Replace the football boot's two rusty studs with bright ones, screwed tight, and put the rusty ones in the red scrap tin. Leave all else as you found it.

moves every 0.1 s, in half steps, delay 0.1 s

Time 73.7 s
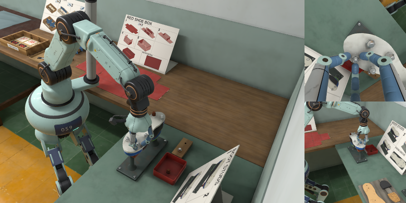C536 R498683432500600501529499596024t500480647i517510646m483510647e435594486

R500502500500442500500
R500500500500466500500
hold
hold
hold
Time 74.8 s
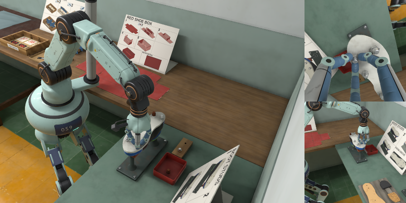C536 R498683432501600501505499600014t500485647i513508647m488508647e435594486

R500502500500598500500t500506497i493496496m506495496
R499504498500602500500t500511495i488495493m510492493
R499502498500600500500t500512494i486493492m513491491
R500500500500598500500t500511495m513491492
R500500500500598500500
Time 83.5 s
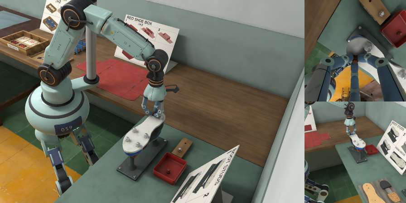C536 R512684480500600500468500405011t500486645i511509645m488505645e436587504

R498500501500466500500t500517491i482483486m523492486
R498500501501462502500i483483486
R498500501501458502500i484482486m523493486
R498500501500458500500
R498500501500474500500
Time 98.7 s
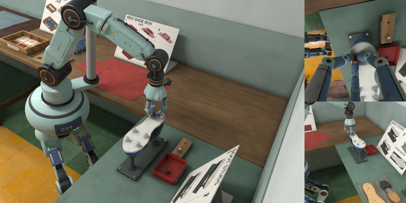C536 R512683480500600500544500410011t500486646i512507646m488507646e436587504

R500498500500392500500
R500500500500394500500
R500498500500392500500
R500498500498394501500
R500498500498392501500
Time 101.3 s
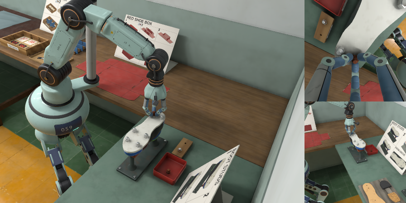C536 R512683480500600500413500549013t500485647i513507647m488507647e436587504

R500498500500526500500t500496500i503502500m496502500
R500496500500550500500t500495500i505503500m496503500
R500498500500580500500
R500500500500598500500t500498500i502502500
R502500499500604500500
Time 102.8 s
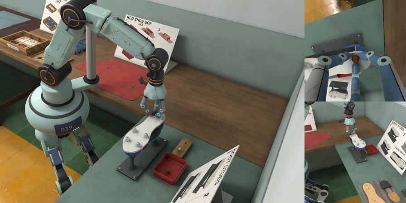C536 R512682480500600500599500514024t500479647i517510647m483510647e436587504

R500500500500606500500
R500500500500608497500
R500500500500606497500
R500500500500606500500
R500500500500606500500
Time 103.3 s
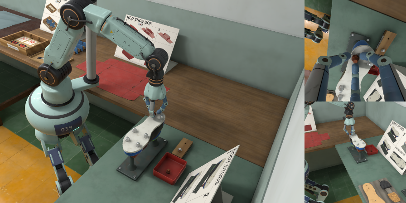C536 R512682480500600500565500424024t500479647i517510647m483510647e435586504

R500500500500608500500
R500500500500608500500
R500500500499606498500
R500500500499606498500
R500502500502606499500
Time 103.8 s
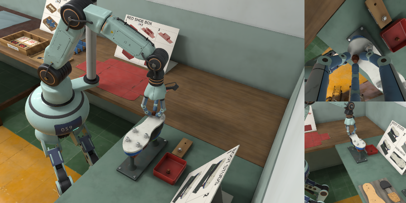C536 R512682480500600500470500405024t500479647i517510647m483510647e436587504

R500504500502594499500
R500504500500574500500
R500502500500548500500
R500502500500520500500
hold
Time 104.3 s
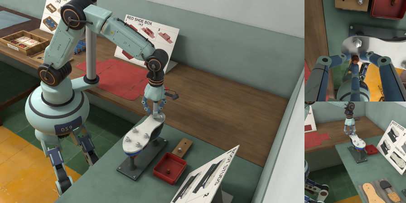C536 R512683480500600500417501445024t500479647i517510647m483510647e436587504

hold
hold
Rt500505500i495497500m504497500
R500500500500498500500
R500500500500492500500t500505500i495497500m505497500
R500500500500478500500t500505500i495497500m505497500
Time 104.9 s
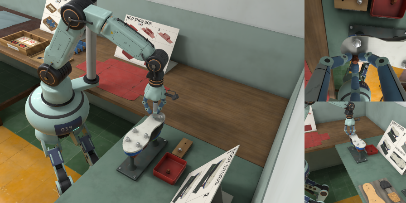C536 R512683480500600500417500444016t500484647i514508647m486508647e436587504

R501500502500446500500t500503500i499499500m505497500
R501500502500416500500t500504498i495496497m506497497
R500500500500402500500t500508496i489492493m512495493
R502502499500398500500t500511494i485490490m517493490
R502500499500400500500m514494492
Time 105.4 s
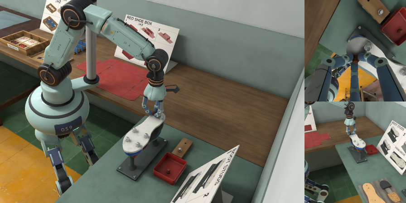C536 R512683480500600500470500405012t500486647i512508647m487505647e436587504

R500498500500400500500i486491492
R500498500500398500500
R500498500500400500500
R500498500500398500500
R502498499498400501500
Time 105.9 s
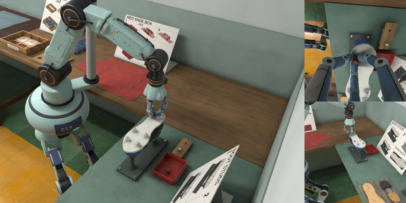C536 R512683480500600500561500420011t500487646i512508647m487504647e436587504

R502498499498396501500
R501498502500398500500
R500498500500398500500
R500498500500400500500
R501496502501398502500
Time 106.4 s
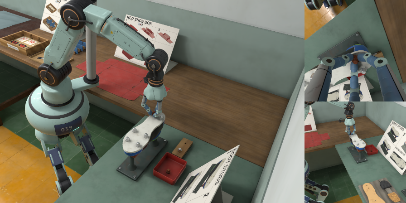C536 R512683479501600500600499505012t500486646i512508647m487504647e436587504

R501496502500398503500
R501496502500398500500i487491492m513494493
R500496500500400500500
R500496500500398500500
R501496502500400500500
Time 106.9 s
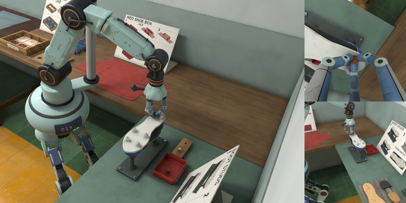C536 R512683479500600500553500585012t500486646i512508647m487504647e436587504

R500494500500398500500
R500494500500398500500
R500500500500398500500
R500500500500400500500
R500500500498418501500
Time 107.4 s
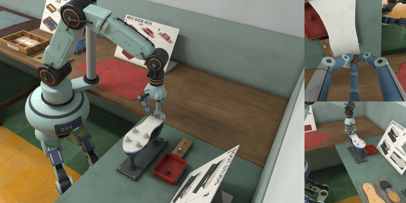C536 R513682480500600500461500592011t500486646i512507647m487504647e436587504

R500500500500438500500
R498500501500466500500
hold
R500500500
hold
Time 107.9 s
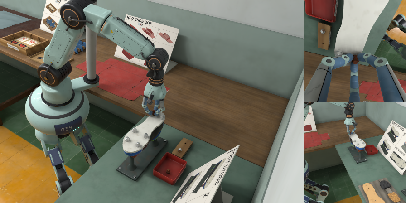C536 R512682480500600500429500570011t500486646i512507647m487504647e435586504

hold
R500490500i487491492m512493493
R502478499
R504466489
R511460474
R523464447500502500500
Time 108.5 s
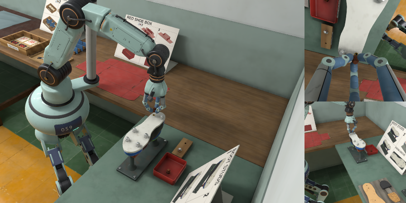C536 R513677478500600500429500571012t500486646i512507647m487504647e435586504

R534476426500506500500
R540488414500510500500
R541496411498512501500
R539502410498512501500
R541508411500512500500
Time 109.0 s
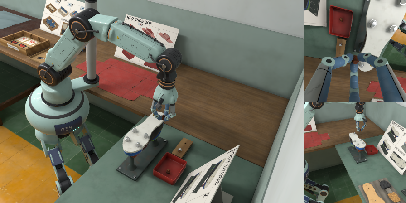C536 R523672457500600500435500576011t500486646i512507647m487504647e444595496

R539522415499512498500
R535540423497512500500
R524564446497512500500
R515586466499512498500
R506586485499512498500
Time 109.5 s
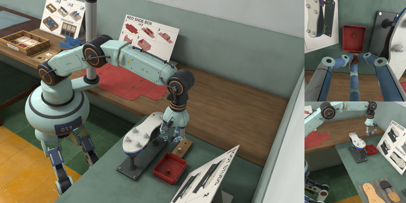C536 R532683438499600500444500583011t500486646i512507647m487504647e457615484

R502574496499510498500
R502560499499510498500
R500544500500508500500
R500524500t500511494i487490492m511493493
hold
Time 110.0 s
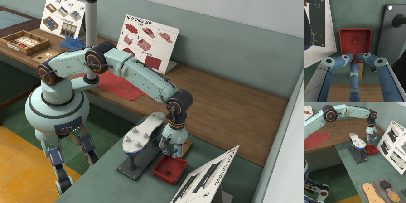C536 R532700436500600500451500587011t500486646i512507647m487504647e460621481

hold
hold
R501520502499502498500
R502544503
R504558505
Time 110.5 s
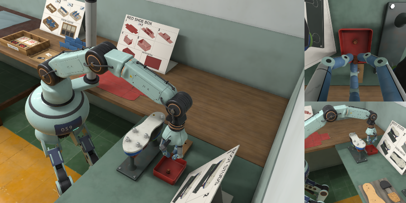C536 R532703436500600500452500588011t500486646i512507647m487504646e460621481

R502562503
R501556502
R500544500
R500530500
R500518500
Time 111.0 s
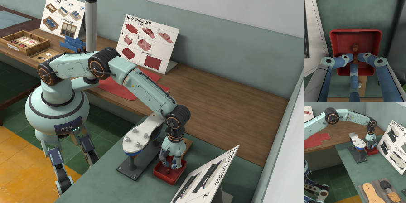C536 R533718437500600500452500588011t500486646i512507647m487504646e462626480

R500508500m510494494
R500504500
hold
hold
Rt500508496i490493494m508495496
R500500500t500503499i497497498m503498499
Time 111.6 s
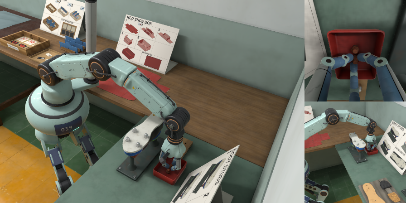C536 R533719437500600500452501588012t500486646i512507647m487504646e463627480

Rt500499500i501500500m499501500
R500494500t500497500i503502500m497502500
R500476500t500495500i504502500m496502500
R500454500t500494500i506503500m496504500
R500434503t500496500i504502500m497504500
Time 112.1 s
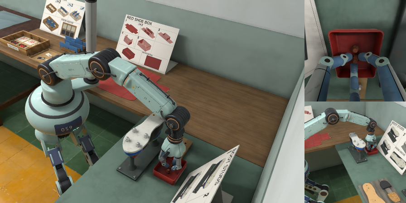C536 R533717437500600500452501588018t500483646i515509647m484505647e462626480

R502416506m499504500
R508402514
R513394523
R519398535
R526402548
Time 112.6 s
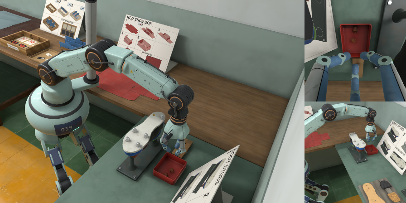C536 R534694440501600499452501588026t500479646i518511647m482510647e460618484

R532416559
R535432566
R537484565
R532542556
R521586534
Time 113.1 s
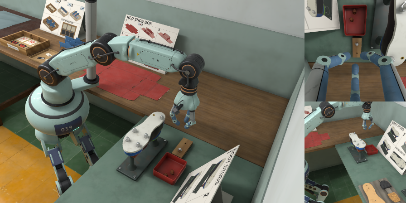C536 R543675456501600499452501588026t500479646i519511647m482510647e463617492

R508602514
R501598504
R500590500500500500500
R502568499
R500548500
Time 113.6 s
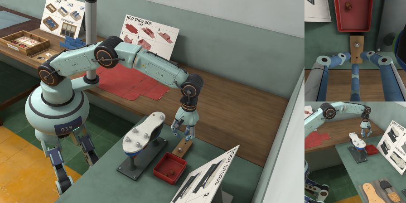C536 R546700461500600500452500588026t500479646i519511647m482510647e466621492

R497526500
R499506498
R500500500
hold
R500502500
R496510498
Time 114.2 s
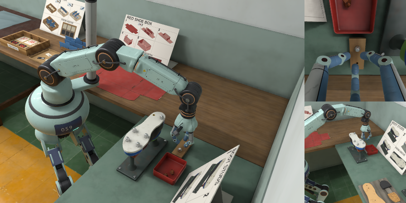C536 R546707461500600499452500588026t500479646i519511647m482510647e467623492

R490520497
R489528496
R492532496
R496530498
R497526500
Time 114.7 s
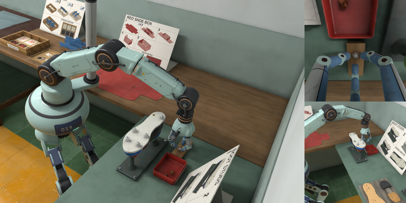C536 R544713460500600500452500588026t500479646i519511647m482510647e467623491

R498522501
R500516500
R500510500
R500506500
hold
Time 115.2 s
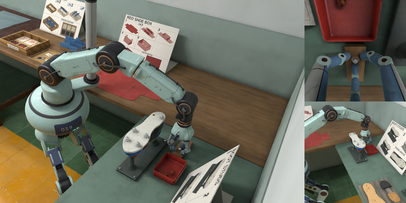C536 R543718460500600500452500588026t500479646i519511647m482510647e468625490

hold
Rt500504500i495497500m504498500
R500502500
Rt500504500i495497500m505498500
Rt500504500i495497500m505498500
Rt500504500i495497500m505497500
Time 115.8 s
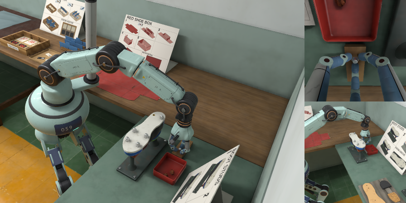C536 R543718460500600500452500588017t500483646i514508647m486508647e468625490

Rt500504501i495497500m505497500
Rt500502499i496498498m503498498
R502504499t500505497i491495495m508495495
Rt500509494i486492491m513492491
Rt500510495i485492491m514492492
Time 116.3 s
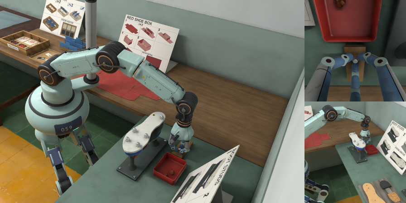C536 R543718460500600500452500588012t500486646i512507647m488507647e468625490

Rt500510495
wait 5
R500494500
R500484500
R500464500
R500446500
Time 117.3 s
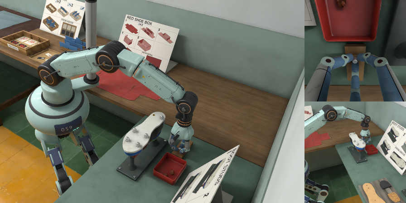C536 R543716460500600499452500588011t500486646i512507646m489507646e467624490

R498426501501494502500
R498410501501486502500
R498400501500482500500
R496396501500480500500
R484394509501478502500
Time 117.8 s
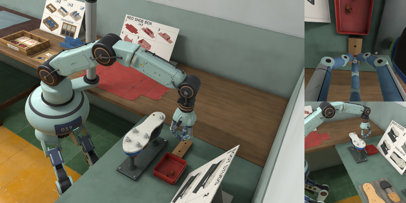C536 R543696460500600500445500583011t500486646i512507646m489507646e464617492

R467408523501478502500
R445430537500480500500
R426450548500480500500
R414474555501478502500
R414492555501478502500
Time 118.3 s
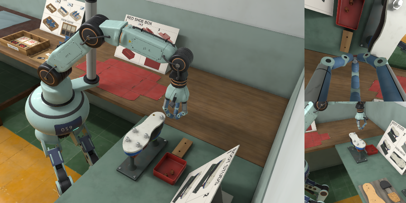C536 R531673467501600500429501570011t500486646i512507646m489507646e450599498

R426500548501478502500
R440504540501478502500
R462512526501482502500
R483518511501486502500
R497516502501490502500
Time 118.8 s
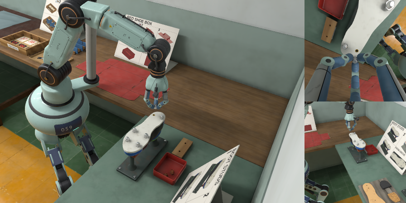C536 R513673479501600500416501555011t500486646i512507646m489507646e434585505

hold
R500500500
Ri487492492
R500502500
R500512500
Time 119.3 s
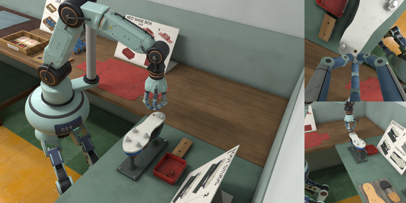C536 R513675480500600500414500551011t500486646i512506646m489507646e434585505

R499524498
R499528498
R500524500
R500520500
R500516500
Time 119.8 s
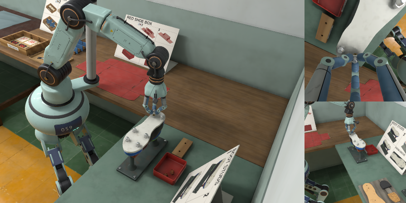C536 R512681480500600500414500551011t500486646i512506646m489507646e435586504

R500510500
hold
hold
R502500499500520500500
R502500499500544500500
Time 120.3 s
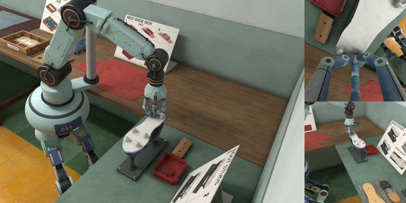C536 R512683480500600500415500553011t500486646i512507646m489507646e436587504

R500500500500572500500
R500500500499596498500
R500502500497606500500
R500500500500608500500
R500500500500608500500
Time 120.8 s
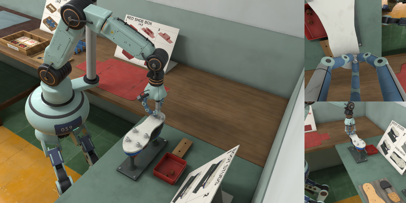C536 R512683480500600499480501598011t500486646i512506646m489507646e436587504

R499502498500610500500
R499502498500608500500
R500500500500610500500
R500500500499610498500
R500502500499610498500i486493493m513491492
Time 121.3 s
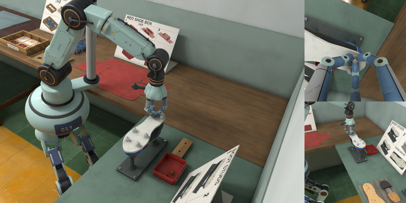C536 R513683480499600500574501568011t500486646i512506646m489507646e436587504

R500502500500610500500
R500500500500610500500
R500502500499610498500
R500502500499610498500
R500500500500610497500
